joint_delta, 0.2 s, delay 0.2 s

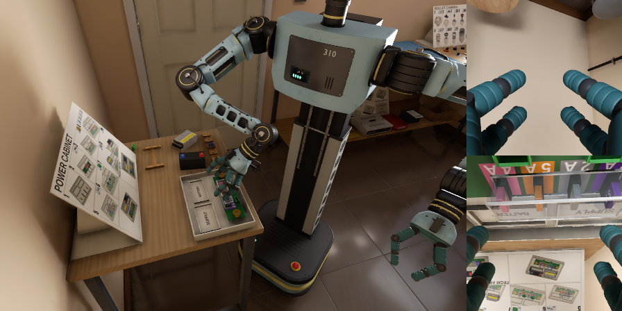R joints 62 28 -102 116 22 -107 38, 422 -129 80, 55 -40 -73, 60 80 2, 92, tips 19 -54 131, 19 54 131, -19 55 131, -19 -55 131. L joints 102 117 -128 127 56 -22 -75, 423 412 151, 76 -13 -64, 17 98 0, 30, tips 19 23 131, 19 -23 131, -19 -24 131, -19 23 131. Torso joints 769. Base. Camera 920 290 733, -62 -45 -64, -60 80 2

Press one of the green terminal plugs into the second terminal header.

R521661489588483552498466t500520500i500483500m500483500r500517500 L498500504501504498498499t500500500i500500500m500500500r500500500 T499 B500500500
